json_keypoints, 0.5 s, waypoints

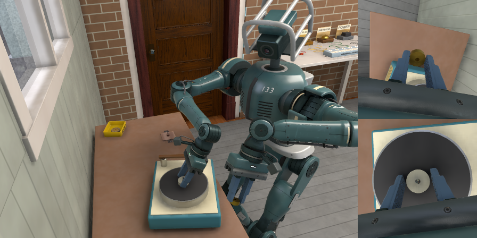R 519 64 130, 46 -17 -87, -37 -93 -1, 46. L 487 312 230, 44 9 -89, 86 -31 40, 27. Base. Camera 885 733 818, -42 -76 -50, -86 51 -6
{"right": {"points": [464.2, 84.8, 234.4, 531.5, 94.9, 130.3, 507.4, 34.0, 129.4]}, "left": {"points": [433.6, 301.5, 337.2, 507.0, 305.0, 239.5, 466.8, 319.7, 221.0]}, "base": [0.0, 0.0, 0.000]}

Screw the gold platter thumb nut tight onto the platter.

{"right": {"points": [459.7, 85.8, 253.9, 527.2, 96.5, 149.9, 503.3, 35.5, 148.8]}, "left": {"points": [433.6, 301.8, 337.4, 495.6, 309.5, 234.5, 478.3, 315.8, 226.5]}, "base": [-0.4, 0.0, 0.000]}
